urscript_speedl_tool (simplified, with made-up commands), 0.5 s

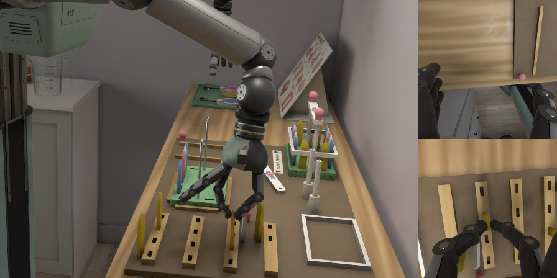R 85 523 1110, -12 96 -26, -99 -10 9, 3, tips 0 -10 145, 23 102 129, 0 11 147, -23 102 130. L 57 403 1909, 0 100 0, -24 0 -97, 126, tips 0 76 145, 23 -74 147, 0 -74 147, -23 -74 147. Base. Camera 631, 2 32 95, 100 -7 0

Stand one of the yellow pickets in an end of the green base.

right: speedl(in_tool([0.006, 0.004, -0.024, 0.00, 0.00, 0.00]), a=5)
right: rq_move(255)
right: set_thumb([0.000, 0.024, -0.014])
right: set_index([0.000, -0.017, 0.016])
right: set_middle([0.000, -0.039, -0.021])
right: set_ring([0.000, -0.018, 0.016])
left: speedl(in_tool([0.000, 0.000, 0.000, 0.00, 0.00, 0.00]), a=5)
left: rq_move(0)
left: set_thumb([0.000, 0.000, 0.000])
left: set_index([0.000, 0.000, 0.000])
left: set_middle([0.000, 0.000, 0.000])
left: set_ring([0.000, 0.000, 0.000])
set_base([0.000, 0.000, 0.000])
